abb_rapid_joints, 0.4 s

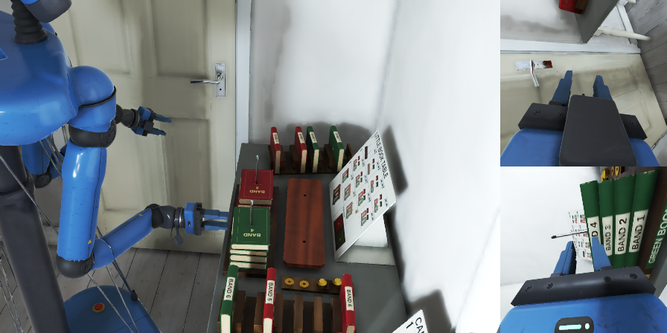R joints -23 -28 112 -92 -62 6, 416 -288 137, 77 -63 -1, -1 0 -100, 32. L joints 4 -19 139 4 -61 -94, 483 231 206, 86 0 -50, -50 1 -86, 43. Torso joints 620. Base. Camera -256 -1354 1209, 48 67 -57, 82 -58 2
T_ROB_R: MoveAbsJ [-22.8,-27.6,112.3,-92.3,-62.1,5.7], vmax, fine, tool0;
T_ROB_R: g_MoveTo 31.6;
T_ROB_L: MoveAbsJ [4.0,-18.8,139.4,3.7,-60.8,-94.3], vmax, fine, tool0;
T_ROB_L: g_MoveTo 42.5;
Set_torso [620.1];
Set_base [0.0,0.0,0.0];

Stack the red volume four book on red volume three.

T_ROB_R: MoveAbsJ [-12.7,-30.7,130.7,-70.1,-48.9,-22.4], vmax, fine, tool0;
T_ROB_R: g_MoveTo 42.6;
T_ROB_L: MoveAbsJ [4.1,-18.8,139.4,3.8,-60.9,-94.3], vmax, fine, tool0;
